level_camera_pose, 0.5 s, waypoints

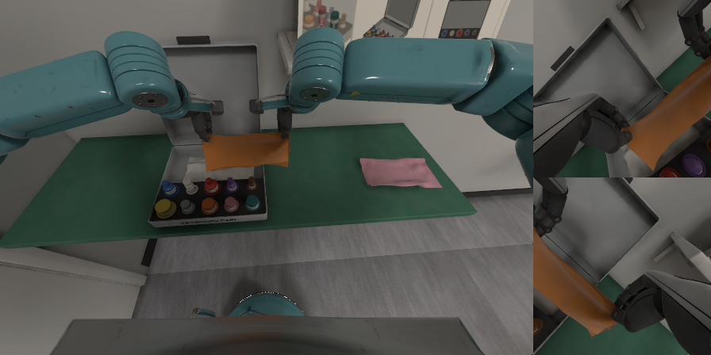R 46 304 362, 0 100 0, -7 0 100, 0, tips 17 41 122, 22 55 125, 4 55 124. L -153 304 348, 0 100 0, 8 0 -100, 0, tips 17 -43 122, 22 -57 124, 4 -54 124. Base. Camera 490, 0 81 59, 100 0 0
R512576340500600500493500600000t500500500i500500500m500500500 L462576337500600500508500400000t500500500i500500500m500500500 B500500500

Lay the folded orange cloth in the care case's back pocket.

R484577339500600500493500600000t500514494i499488495m500495498 L434577335500600500508500400000t501487495i499511496m501504498
